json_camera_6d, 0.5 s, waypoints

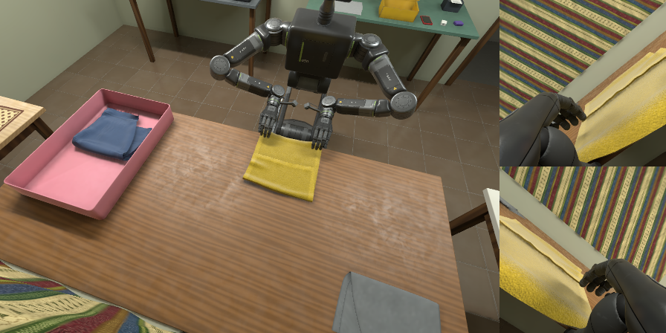R 89 -155 1154, -22 95 24, -16 21 -96, 63, tips 15 7 125, 21 86 125, 4 86 125, -12 86 121, -26 82 111. L 301 -97 1115, -22 94 24, 26 -18 95, 63, tips 15 -8 124, 21 -86 125, 4 -86 125, -13 -86 122, -28 -89 109. Base. Camera 870, 2 -57 -82
{"right": {"position": [0.089, -0.155, 1.154], "rotation": [0.962, 0.250, -0.110, -0.164, 0.208, -0.964], "gripper": 0.063, "thumb": [0.015, 0.007, 0.125], "index": [0.021, 0.086, 0.125], "middle": [0.004, 0.086, 0.125], "ring": [-0.012, 0.086, 0.121], "little": [-0.026, 0.082, 0.111]}, "left": {"position": [0.301, -0.097, 1.115], "rotation": [-0.939, -0.273, 0.208, 0.262, -0.181, 0.948], "gripper": 0.063, "thumb": [0.015, -0.008, 0.124], "index": [0.021, -0.086, 0.125], "middle": [0.004, -0.086, 0.125], "ring": [-0.013, -0.086, 0.122], "little": [-0.028, -0.089, 0.109]}, "base": [0.000, 0.000, 0.000]}

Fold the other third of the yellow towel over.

{"right": {"position": [0.090, -0.169, 1.136], "rotation": [0.962, 0.250, -0.109, -0.164, 0.208, -0.964], "gripper": 0.063, "thumb": [0.015, 0.008, 0.125], "index": [0.021, 0.085, 0.125], "middle": [0.004, 0.086, 0.125], "ring": [-0.012, 0.086, 0.121], "little": [-0.027, 0.085, 0.110]}, "left": {"position": [0.302, -0.109, 1.099], "rotation": [-0.939, -0.273, 0.208, 0.262, -0.181, 0.948], "gripper": 0.062, "thumb": [0.015, -0.008, 0.124], "index": [0.021, -0.085, 0.125], "middle": [0.004, -0.086, 0.125], "ring": [-0.013, -0.086, 0.122], "little": [-0.027, -0.089, 0.109]}, "base": [0.000, 0.000, 0.000]}
